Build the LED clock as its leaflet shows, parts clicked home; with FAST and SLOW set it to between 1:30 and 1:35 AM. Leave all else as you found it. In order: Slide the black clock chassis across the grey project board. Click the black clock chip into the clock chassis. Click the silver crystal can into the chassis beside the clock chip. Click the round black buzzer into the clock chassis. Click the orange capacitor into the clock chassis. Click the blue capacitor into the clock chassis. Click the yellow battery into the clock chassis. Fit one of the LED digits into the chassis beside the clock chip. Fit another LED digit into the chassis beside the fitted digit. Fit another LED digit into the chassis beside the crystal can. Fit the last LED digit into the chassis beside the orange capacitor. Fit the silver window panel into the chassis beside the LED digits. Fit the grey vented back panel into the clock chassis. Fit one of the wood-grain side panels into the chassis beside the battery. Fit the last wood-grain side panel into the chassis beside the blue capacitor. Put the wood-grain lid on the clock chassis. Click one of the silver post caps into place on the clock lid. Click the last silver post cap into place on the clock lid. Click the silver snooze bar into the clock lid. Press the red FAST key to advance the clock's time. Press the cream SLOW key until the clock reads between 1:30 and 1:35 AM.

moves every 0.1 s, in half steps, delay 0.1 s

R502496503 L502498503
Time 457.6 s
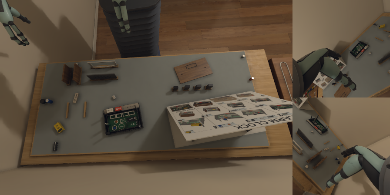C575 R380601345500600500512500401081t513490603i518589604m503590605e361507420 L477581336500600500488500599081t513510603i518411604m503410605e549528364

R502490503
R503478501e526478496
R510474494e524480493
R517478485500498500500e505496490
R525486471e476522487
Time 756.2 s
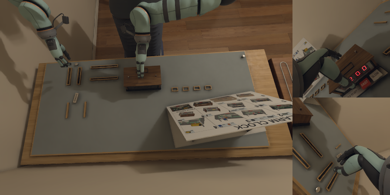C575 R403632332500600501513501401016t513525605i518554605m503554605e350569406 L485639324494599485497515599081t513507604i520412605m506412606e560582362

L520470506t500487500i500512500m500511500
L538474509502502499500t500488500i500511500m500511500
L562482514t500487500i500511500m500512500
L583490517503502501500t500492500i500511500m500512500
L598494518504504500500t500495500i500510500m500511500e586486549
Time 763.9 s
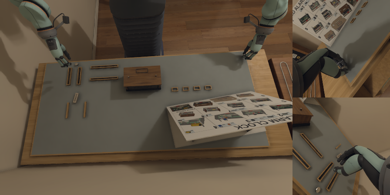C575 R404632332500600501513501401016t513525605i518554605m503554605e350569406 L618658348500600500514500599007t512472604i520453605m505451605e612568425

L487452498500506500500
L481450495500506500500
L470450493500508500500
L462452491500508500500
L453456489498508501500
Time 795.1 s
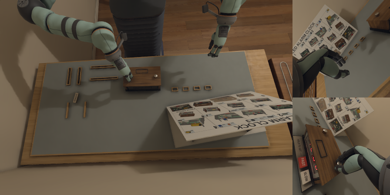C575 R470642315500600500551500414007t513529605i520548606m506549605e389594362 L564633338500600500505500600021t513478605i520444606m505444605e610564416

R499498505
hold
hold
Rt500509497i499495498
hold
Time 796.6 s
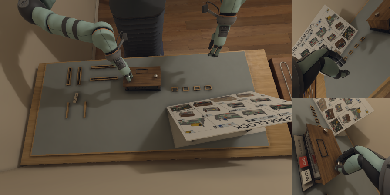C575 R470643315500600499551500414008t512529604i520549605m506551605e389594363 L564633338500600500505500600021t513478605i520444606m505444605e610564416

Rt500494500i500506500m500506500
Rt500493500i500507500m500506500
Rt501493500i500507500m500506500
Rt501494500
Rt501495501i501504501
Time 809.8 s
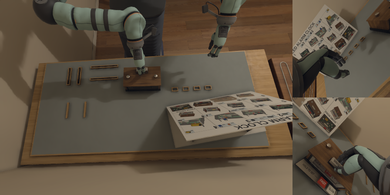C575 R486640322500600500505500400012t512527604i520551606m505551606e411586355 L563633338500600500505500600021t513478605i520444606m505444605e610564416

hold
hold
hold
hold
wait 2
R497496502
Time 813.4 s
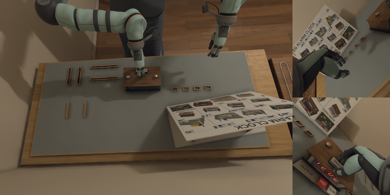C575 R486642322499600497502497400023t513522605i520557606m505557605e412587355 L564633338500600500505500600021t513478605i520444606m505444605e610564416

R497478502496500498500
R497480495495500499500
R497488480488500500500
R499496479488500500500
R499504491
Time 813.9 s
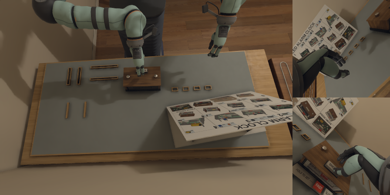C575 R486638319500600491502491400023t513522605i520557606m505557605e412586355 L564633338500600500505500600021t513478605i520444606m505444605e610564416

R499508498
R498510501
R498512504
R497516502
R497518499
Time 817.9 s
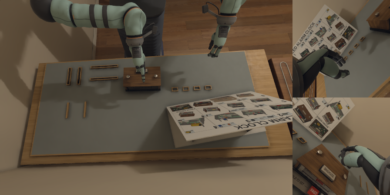C575 R486633318500599490502490401000t528566579i524592602m504533554e411583354 L564633338500600500505500600021t513478605i520444606m505444605e610564416

R489484540496500500500
R486492553496500500500
R484496559495500499500
R487500555496500500500
R488502545497502499500
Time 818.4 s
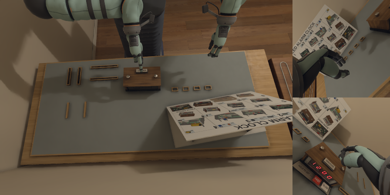C575 R483630329501599485502485401000t528565579i524592602m504533554e408580355 L564633338499600500505500600021t513478605i520444606m505444605e610564416

R490506537498502501500
R492510533498500501500
R493516530497500499500
R492524529496500500500
R492528526
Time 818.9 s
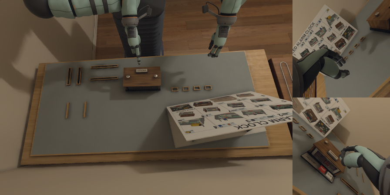C575 R481633339501598482501482402000t528565579i524592602m504533554e408580355 L564633338499600500505500600021t513478605i520444606m505444605e610564416

R493534523497500499500
R494542518496500500500
R495546515496500500500
R496548512496500500500
R496550509495500499500
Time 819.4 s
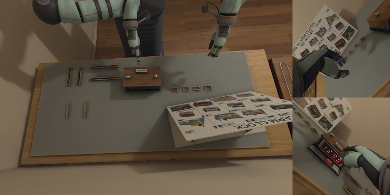C575 R480644344500598478501478402000t528565579i524592602m504533554e410588355 L564633338500600500505500600021t513478605i520444606m505444605e610564416

R498548508495502499500
R497544507496500500500
R498532504e497538511
R499520503e493534511
R497508502
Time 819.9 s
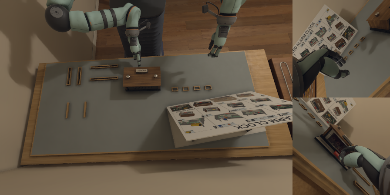C575 R480658345500597475501475403000t528565579i524592602m504533554e411601357 L564633338500600500505500600021t513478605i520444606m505444605e610564416

R497500502
hold
hold
hold
hold
hold
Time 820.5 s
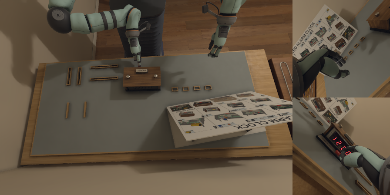C575 R479659345500597474501474403000t528565579i524592602m504533554e411601358 L564633338500600500505500600021t513478605i520444606m505444605e610564416

R499512503499502498500e497526507
R501524502e494544513
R498516501e495530510
hold
Ri500499501
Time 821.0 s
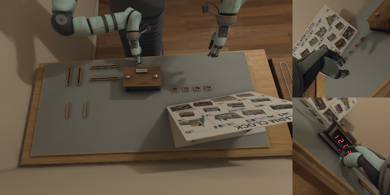C575 R480662345501597474500474403000t528565579i525593601m504533554e410607359 L564633338500600500505500600021t513478605i520444606m505444605e610564416

hold
hold
R498498501
Ri499498501
hold
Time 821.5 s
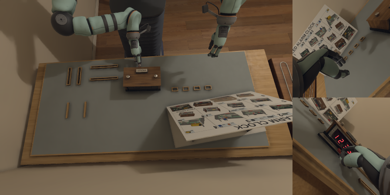C575 R480662345501596474500474404000t528565579i525593602m504533554e410607359 L564633338500600500505500600021t513478605i520444606m505444605e610564416

hold
hold
Ri500499500
hold
hold
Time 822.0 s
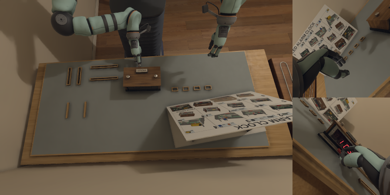C575 R480662345501596474500474404000t528565579i524593602m504533554e410607359 L564633338500600500505500600021t513478605i520444606m505444605e610564416

R498496501i499498501
R498486501e493508504
R496476500e486516508
R480482503500500500500e476508507
R467490504i501501499
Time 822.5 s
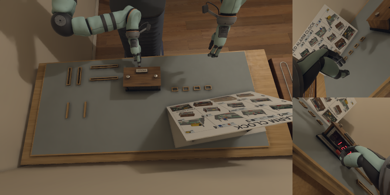C575 R478659345501597474500474403000t528565579i523591603m504533554e406609361 L564633338499600500505500600021t513478605i520444606m505444605e610564416

R455496504
R452498501
R461498501
R475498501
R488498503
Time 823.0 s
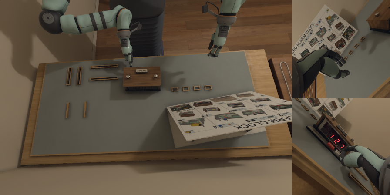C575 R468659345501597474500474403000t528565579i524592602m504533554e397607363 L563633338500600500505500600021t513478605i520444606m505444605e610564416

hold
hold
hold
hold
R498510501e503496498
R497520499501500502500
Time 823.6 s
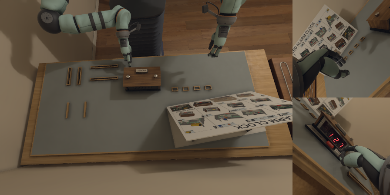C575 R467659345501597474500474403000t528565579i524592602m504533554e396607363 L564633338500600500505500600021t513478605i520444606m505444605e610564416

R497514499
hold
hold
Ri499499501
hold
hold
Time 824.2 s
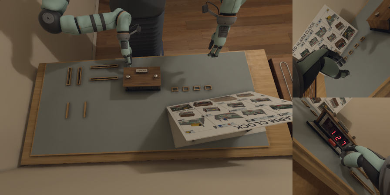C575 R467662345500597474501474403000t528565579i524593602m504533554e396607363 L564633338500600500505500600021t513478605i520444606m505444605e610564416

hold
hold
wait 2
Ri500498501
hold
hold
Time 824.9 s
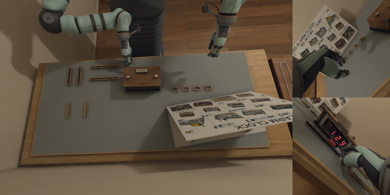C575 R467662345500597474501474403000t528565579i524592602m504533554e396607363 L564633338500600500505500600021t513478605i520444606m505444605e610564416

Ri500499500
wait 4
Ri499498501
hold
hold
R498496501
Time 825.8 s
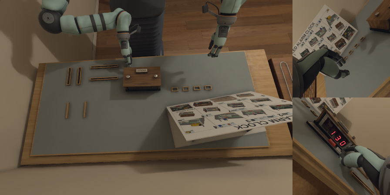C575 R467662345500597474501474403000t528565579i524592602m504533554e396607363 L564633338500600500505500600021t513478605i520444606m505444605e610564416

R498486501
R497474502
R492466502502500499500
R489460502504500500500i501501499
R481444500507500500500e478454495
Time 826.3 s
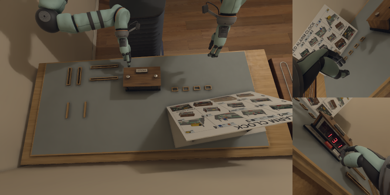C575 R466656345500597475501475403000t528565579i524591603m504533554e395605363 L564633338500600500505500600021t513478605i520444606m505444605e610564416

R473428502509500499500e469436495
R471422502510500501500i500501500
R472426501510500501500
R477436500509500499500
R481448500507500500500
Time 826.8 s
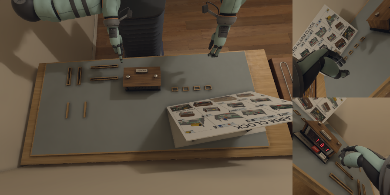C575 R460638345500599484501484401000t528565579i524592602m504533554e387590362 L564633338500600500505500600021t513478605i520444606m505444605e610564416

R487464501
R492476502503500501500
R496488500
hold
hold
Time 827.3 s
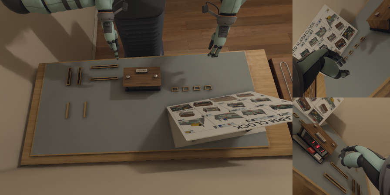C575 R457631344500599487501487401000t528565579i524592602m504533554e383583364 L564633338500600500505500600021t513478605i520444606m505444605e610564416

R499496503
hold
hold
hold
hold
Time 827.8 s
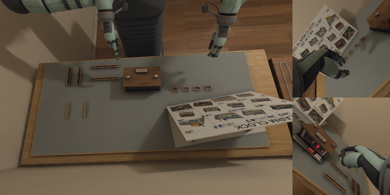C575 R457631344500599487501487401000t528565579i524592602m504533554e383582364 L564633338500600500505500600021t513478605i520444606m505444605e610564416

hold
hold
hold
hold
hold
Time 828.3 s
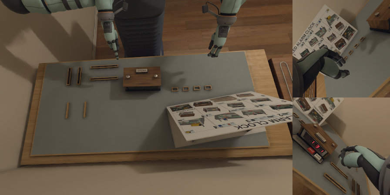C575 R457631344500599487501487401000t528565579i524592602m504533554e383582364 L564633338500600500505500600021t513478605i520444606m505444605e610564416

done
